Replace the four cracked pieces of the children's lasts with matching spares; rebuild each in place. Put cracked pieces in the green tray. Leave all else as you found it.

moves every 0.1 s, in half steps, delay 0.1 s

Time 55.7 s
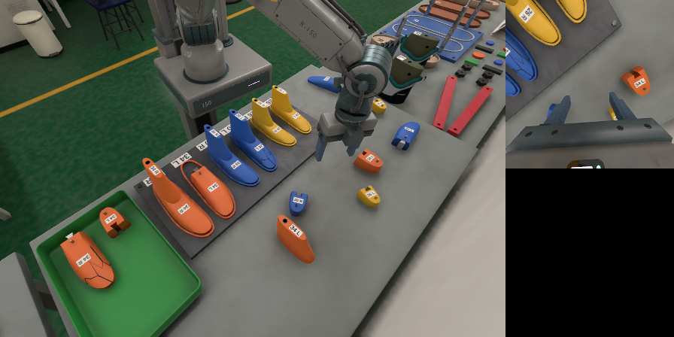C554 R552622350500600500597500524073e479527386

R610524532498440499500
R596524529500446500500
R580522525501456498500e556554489
R548514514501474498500
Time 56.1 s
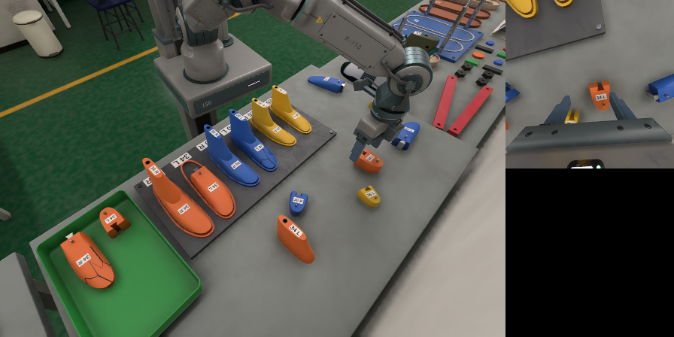C554 R572626356499600500582501557073e494538384

R518506505
hold
hold
hold
R497518501
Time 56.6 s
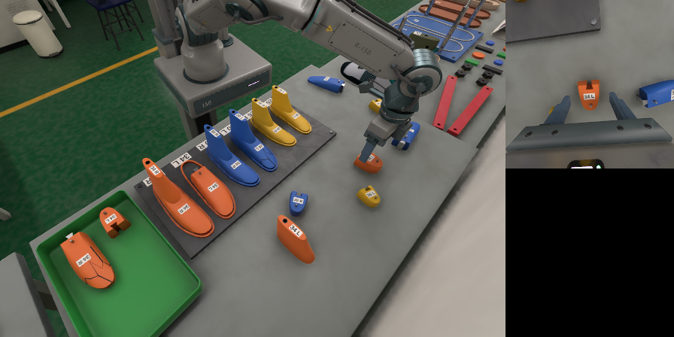C554 R578628358500600500575500566073e498542383

R495536502
R497546503
R499538502
R500530500
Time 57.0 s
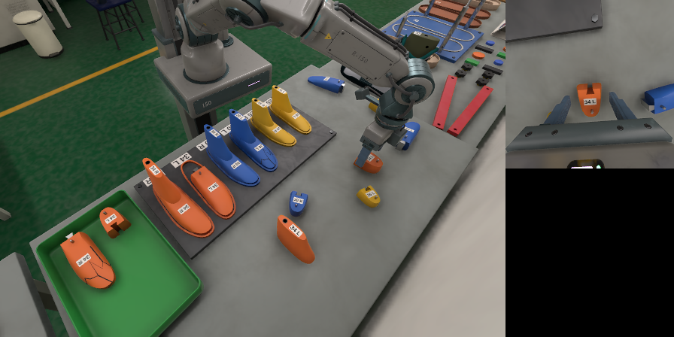C554 R577634358500600500575500566073e499544382

R500524500
R500514500
hold
hold
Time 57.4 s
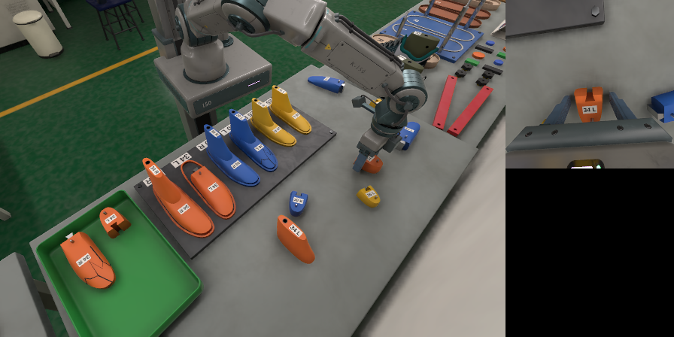C554 R577639358500600500575500566073e500547381

R500500500500498500460
R500500500500498500460
R500500500500500500460
R500500500500500500490
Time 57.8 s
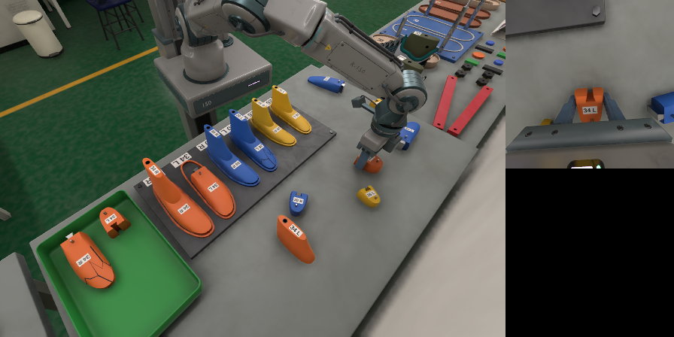C554 R577639358500600500575500566049e500547381

R498500499500500500490
R500500500500500500490
hold
R500500500
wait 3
R484486498500512500500
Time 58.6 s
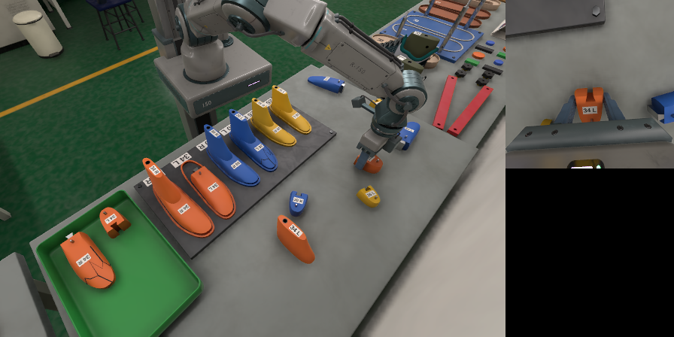C554 R577639358500600500575500566049e500547381

R465470497500526500500
R434460494500548500500
R410460493500568500500
R396462492500578500500
